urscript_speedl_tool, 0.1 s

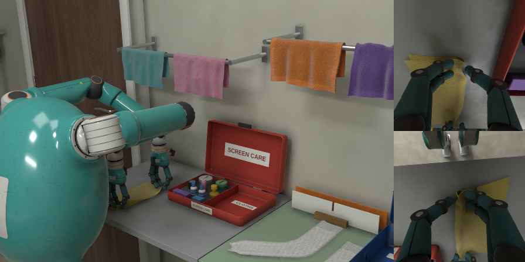R -320 819 1699, 0 100 0, -73 0 68, 21, tips 0 -20 146, 12 18 147, -12 18 147. L -171 819 1856, 0 100 1, 73 0 -69, 20, tips 0 19 146, 12 -18 146, -12 -18 147. Base. Camera 846, -1 31 95, 100 4 0

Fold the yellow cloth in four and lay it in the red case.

speedl(in_tool([0.001, -0.007, -0.052, 0.00, 0.00, 0.00]), a=5) # right
rq_move(205) # right
set_thumb([0.000, 0.000, 0.000]) # right
set_index([0.000, 0.000, 0.000]) # right
set_middle([0.000, 0.000, 0.000]) # right
speedl(in_tool([-0.009, 0.003, -0.053, 0.00, 0.00, 0.00]), a=5) # left
rq_move(206) # left
set_thumb([0.000, 0.000, 0.000]) # left
set_index([0.000, 0.000, 0.000]) # left
set_middle([0.000, 0.000, 0.000]) # left
set_base([0.000, 0.000, 0.00])
